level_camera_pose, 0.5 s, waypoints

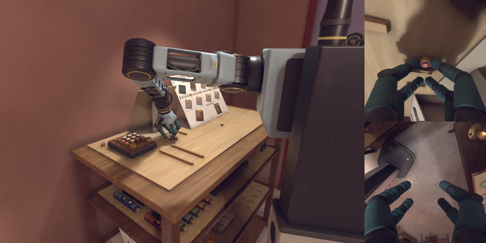R 683 200 855, 6 99 -14, 92 0 40, 49, tips 19 -32 131, 19 32 131, -19 32 131, -19 -32 131. L -55 386 935, 16 94 31, -89 0 47, 18, tips 19 18 131, 19 -16 131, -19 -11 131, -19 7 131. Base. Camera 418, 0 33 95, 100 0 0
R671550464506599486592500540049t500500500i500500500m500500500r500500500 L486596484516594531411500547018t500500500i500500500m500500500r500500500 B500500500

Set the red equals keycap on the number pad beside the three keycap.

R671550464506599486592500540048r500499500 L486596484516594531412500547000t500490497i500515495m500517494r500482493
